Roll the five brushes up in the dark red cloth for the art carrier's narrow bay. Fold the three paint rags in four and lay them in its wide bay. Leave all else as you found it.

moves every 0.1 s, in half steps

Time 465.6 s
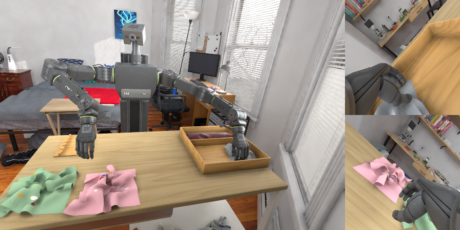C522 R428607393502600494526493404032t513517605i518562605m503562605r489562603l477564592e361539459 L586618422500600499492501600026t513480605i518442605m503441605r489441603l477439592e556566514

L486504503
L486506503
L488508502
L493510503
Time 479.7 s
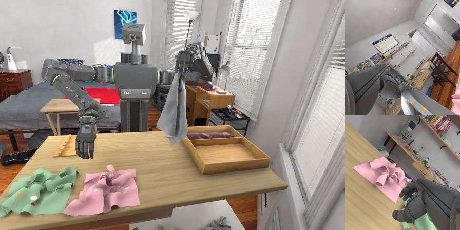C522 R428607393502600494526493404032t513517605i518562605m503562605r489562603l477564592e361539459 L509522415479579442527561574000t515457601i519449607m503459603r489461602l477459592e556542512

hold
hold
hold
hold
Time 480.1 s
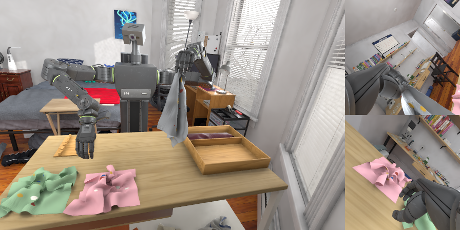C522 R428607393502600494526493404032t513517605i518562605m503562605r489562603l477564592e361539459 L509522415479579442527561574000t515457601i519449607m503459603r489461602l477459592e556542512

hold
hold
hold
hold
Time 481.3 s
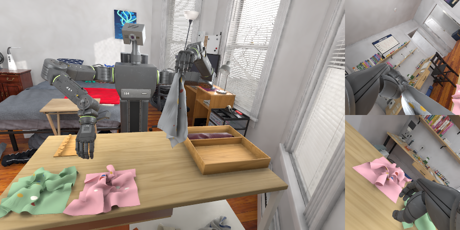C522 R428607393502600494526493404032t513517605i518562605m503562605r489562603l477564592e361539459 L509522415479579442527561574000t515457601i519449607m503459603r489461602l477459592e556542512

hold
hold
hold
hold
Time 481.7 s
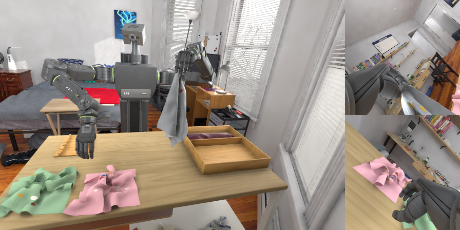C522 R428607393502600494526493404032t513517605i518562605m503562605r489562603l477564592e361539459 L509522415479579442527561574000t515457601i519449607m503459603r489461602l477459592e556542512

hold
hold
hold
hold
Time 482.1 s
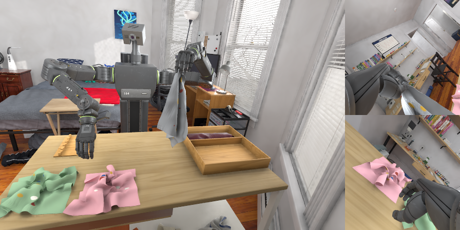C522 R428607393502600494526493404032t513517605i518562605m503562605r489562603l477564592e361539459 L509522415479579442527561574000t515457601i519449607m503459603r489461602l477459592e556542512

hold
hold
hold
hold
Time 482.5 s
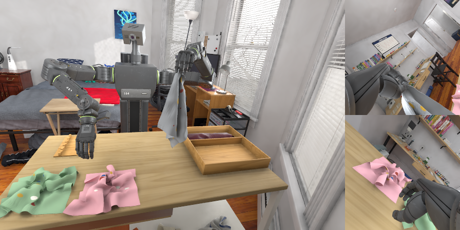C522 R428607393502600494526493404032t513517605i518562605m503562605r489562603l477564592e361539459 L509522415479579442527561574000t515457601i519449607m503459603r489461602l477459592e556542512

hold
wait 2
R505494503500500498500t500496500i500504500m500504500r500505500l500505500
R511490506501502496500t500491500i500509500m500509500r500509500l500509500
R520480510502502489500
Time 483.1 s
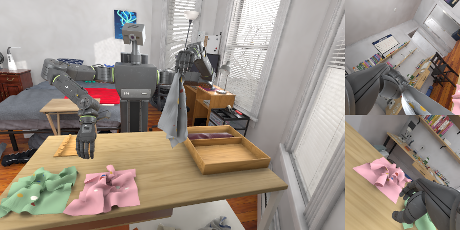C522 R428607394503600494526493404040t513513605i518566606m503566605r489566603l476568592e361539459 L509522415479579442527561574000t515457601i519449607m503459603r489461602l477459592e556542512

R529472515501502486500
R540464519502502479500
R549458521503502475500
R555454522505502471500
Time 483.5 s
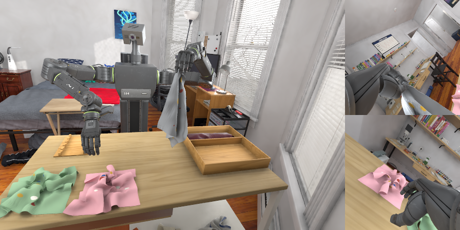C522 R434601396513599495524492403050t513508605i518571605m503571605r489571603l476572592e361539459 L509522415479579442527561574000t515457601i519449607m503459603r489461602l477459592e556542512

R557452524504502467500
R559452524504502467500e504496499
R559452524504502467500e506494499
R559454522504502469500
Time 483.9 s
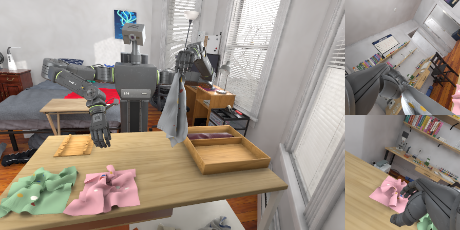C522 R445594400530595497521491403050t513508605i518571605m503571605r489571603l476572592e361538459 L509522415479579442527561574000t515457601i519449607m503459603r489461602l477459592e556542512

R555458520504502469500
R552464519505502471500
R550466517505500471500
R550468515505502471500
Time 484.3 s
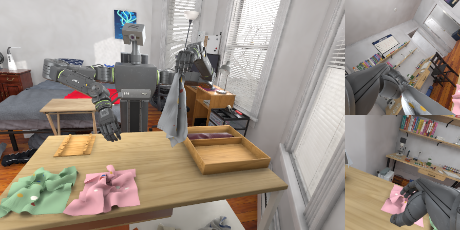C522 R454587403546589499518490402050t513508605i518571605m503571605r489571603l476572592e362538458 L509522415479579442527561574000t515457601i519449607m503459603r489461602l477459592e556542512

R552468515507502470500
R554468514506502468500
R553468512506502466500
R553470512504502467500e519518490
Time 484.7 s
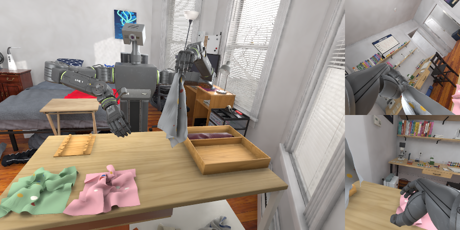C522 R463582405561580502515491402050t513508605i518571605m503571605r489571603l476572592e364541457 L509522415479579442527561574000t515457601i519449607m503459603r489461602l477459592e556542512

R553470512504502467500 Le500494502
R553472512504502469500
R551474513504502469500
R545476512505504471500
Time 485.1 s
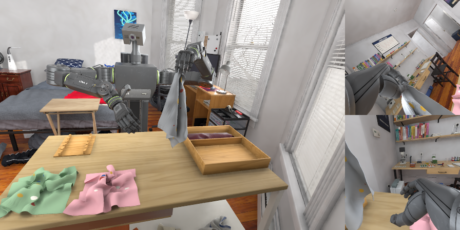C522 R473577406574567503512491401050t513508605i518571605m503571605r489571603l476572592e367544455 L509522415479579442527561574000t515457601i519449607m503459603r489461602l477459592e556541513

R540478509503504473500
R534480508504502477500 L498498502
R530484507503502481500
R521488506501502486500
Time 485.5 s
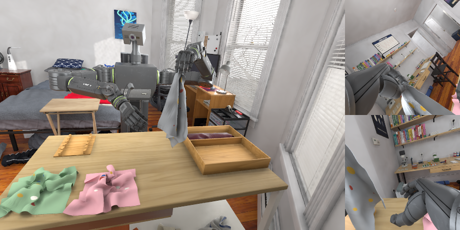C522 R479573407582557503510492401050t513508605i518571605m503571605r489571603l476572592e370549454 L509522415479579442527561574000t515457601i519449607m503459603r489461602l477459592e556541513

R515492505
R507496505501500494500
R503496504
hold
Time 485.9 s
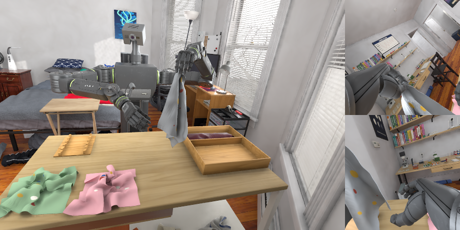C522 R482572408585553503509492401050t513508605i518571605m503571605r489571603l476572592e371551454 L509522415479579442527561574000t515457601i519449607m503459603r489461602l477459592e556541513

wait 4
R496500501
hold
hold
hold
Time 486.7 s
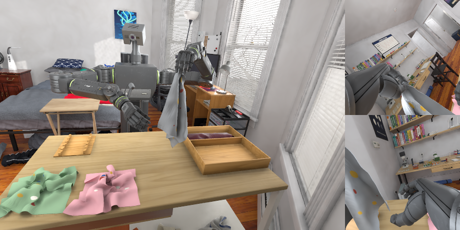C522 R481572408585553503509492401050t513508605i518571605m503571605r489571603l476572592e370551454 L509522415479579442527561574000t515457601i519449607m503459603r489461602l477459592e556541513

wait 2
R503500504500502500500t500502500i500499500m500499500r500499500l500499500
R509502502500504500500t500506500i500495500m500495500r500495500l500495500
R517504503500508500500
R523506504498510500500t500505500i500495500m500495500r500495500l500495500
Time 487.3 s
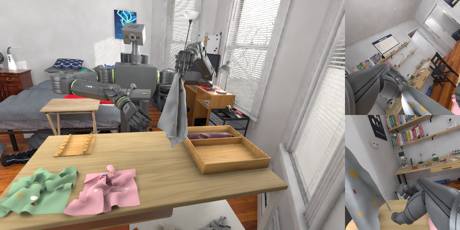C522 R483573408585553501506492401041t513513605i518566605m503566605r489566603l477568592e372552454 L509522415479579442527561574000t515457601i519449607m503459603r489461602l477459592e556541513

R529508505498514500500t500500499i500499500m500499500r500496500l500497500e537512491
R534510506500516500500t500510498i500494499m500497499
R536512506500518500500t500501500i500497500m500498500
R536512506500518500500t500507500i500496500m500498500
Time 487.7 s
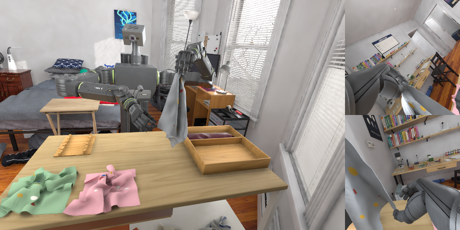C522 R488575408585553494497492400032t513518604i518562605m503564605r489563603l476565592e378554452 L509522415479579442527561574000t515457601i519449607m503459603r489461602l477459592e556542513

R534512506500516500500t501516496i499491498m500494499
R531510504500516500500t500498500i500501500m500499500
R523506504
R517504505500508500500
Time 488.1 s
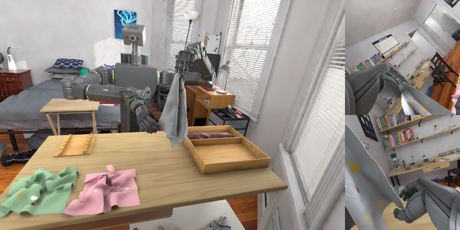C522 R494577408584553487490492401030t513519604i518562605m503562605r489563603l476565592e385557452 L509522415479579442527561574000t515457601i519449607m503459603r489461602l477459592e556541513

hold
hold
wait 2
Rt500504500i500495500m500495500r500494499l500495500
hold
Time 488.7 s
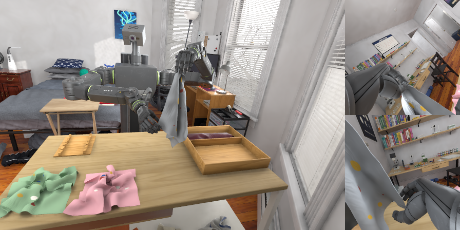C522 R494577408583553486488492401032t513517604i518562605m503561605r489562602l476564592e386558451 L509522415479579442527561574000t515457601i519449607m503459603r489461602l477459592e556541513

Rt500504500i500495500r500494500l500495500
Rt500503500i500495500m500495500r500495500l500495500
Rt500503500i500495500r500495500l500495500
Ri500495500m500495500r500495500l501495500
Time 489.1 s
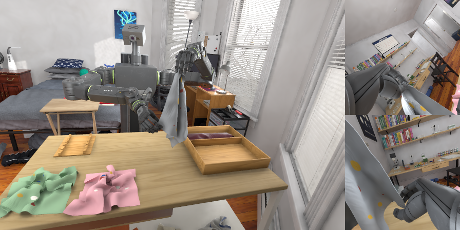C522 R494577408583553486488492401021t513521604i518555605m503555605r489554602l476557592e386558451 L509522415479579442527561574000t515457601i519449607m503459603r489461602l477459592e556541513

Rt500503500i500495500m500495500r500495500l501494500
Rt500503500i500495500m500495500r500495500l500494500
Rt500503500i500495500m500495500r500495500l500495500
Rt500504500i500495500m500495500r500495500l500495500
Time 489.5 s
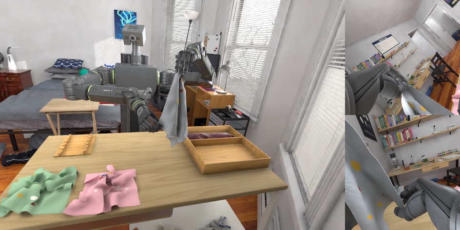C522 R494577408583553486488492401012t513524604i518549605m503549605r489548602l477550592e386558451 L509522415479579442527561574000t515457601i519449607m503459603r489461602l477459592e556541513

Ri500495500m500495500r500495500l500494500
Rt500504500i500494500m500495500r500495500l500494500
Rt500504501m500496500r500497500l500497500
Rt500504500i500494498m500495500r500495500l500495500
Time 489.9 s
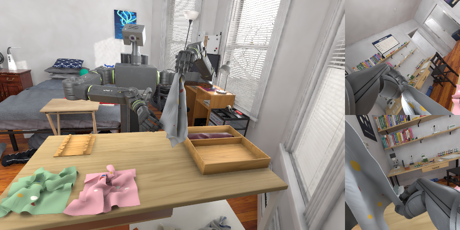C522 R494577408583553486488492401002t513529604i518543606m503543605r489542602l477544592e386558451 L509522415479579442527561574000t515457601i519449607m503459603r489461602l477459592e556541513

Rt500505500m500495500
Rt500507500
hold
Rt500505499i499500500
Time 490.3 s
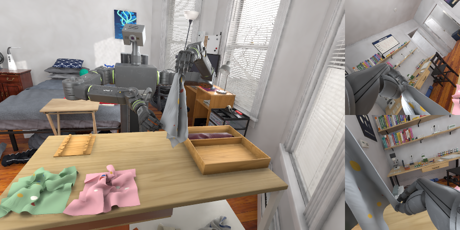C522 R494577408583553486488492401000t512530606i519542605m503540606r489539602l476540592e386558451 L509522415479579442527561574000t515457601i519449607m503459603r489461602l477459592e556541513

Rt502521491i498490496m501493496
Rt504535481i497482491m502489493
Rt507542472i497475487m502487492
hold
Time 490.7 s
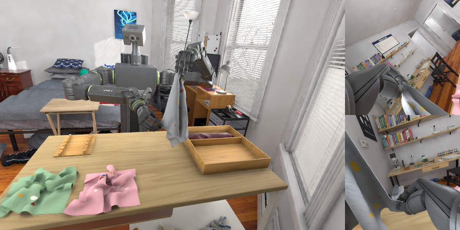C522 R494577408583553486488492401000t513534605i518543606m503538605r489539602l476540592e386558451 L509522415479579442527561574000t515457601i519449607m503459603r489461602l477459592e556541513

hold
hold
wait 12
R496498501498500502500 L499500504500500502500
R491496504497500505500 L501502506
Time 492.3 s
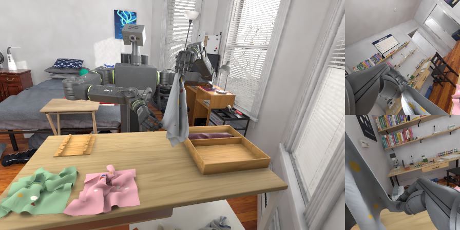C522 R494577408583554486488492401000t512534605i518542606m503538605r489539602l476540592e386558451 L509522415479579442527561574000t515457601i519449607m503459603r489461602l477459592e556542513

R485494505494496509500 L505506507503498504500
R477490506492494514500 L508510509503496506500
R471486507491492518500 L510514510503494506500
R465484509490492522500 L510518512503494507500
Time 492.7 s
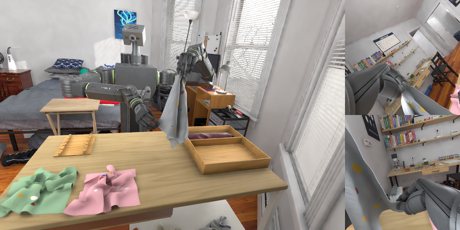C522 R491576409579559486492487401000t512534604i518542605m503538605r489539602l476540592e384555452 L510524416478579443523561576000t515457601i519449607m503459603r489461602l477459592e557543514

R461482511488492525500 L513520514503494507500
R461482511488492525500 L513522514504494509500
R461480511488492525500 L513522514504494509500
R463480511486494525500e477460506 L511522514504494509500
